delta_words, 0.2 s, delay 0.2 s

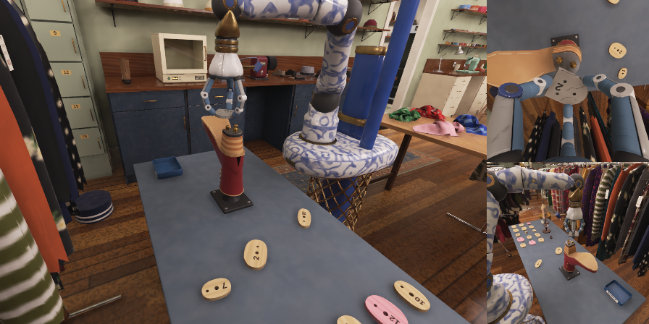R -43 174 659, -1 100 -1, -18 -1 -98, 56, tips 0 -36 146, 31 17 147, -32 19 146. Base. Camera 1257, 2 46 89, 100 -4 0

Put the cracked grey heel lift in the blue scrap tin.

R left 95 down 14 away 72 cw 15 close 15t500504499i495497499m506496499 B500500500
